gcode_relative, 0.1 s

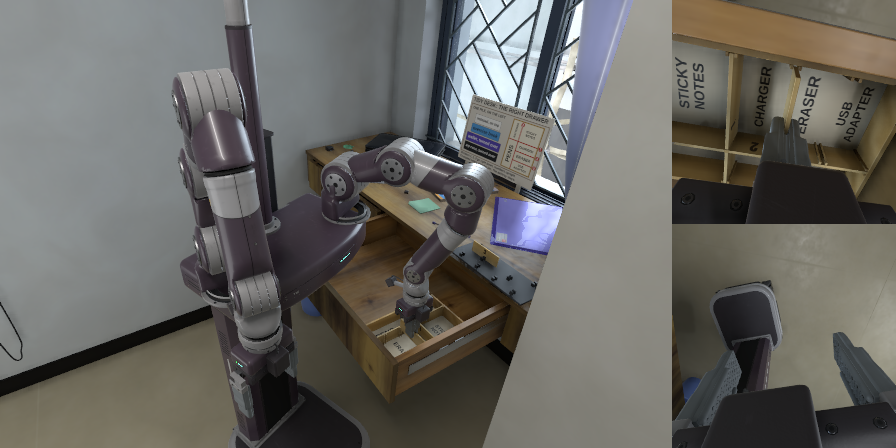R 256 -277 1065, 1 0 -100, 0 -100 0, 94. L 278 221 807, 2 -1 -100, -34 -94 0, 3. Base. Camera 640 -551 1696, -54 65 -54, 77 64 -1

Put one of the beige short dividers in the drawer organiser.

T2 G91 G1 X1.4 Y0.0 Z-1.1 A0.2 B0.1 C-0.2 S0.0
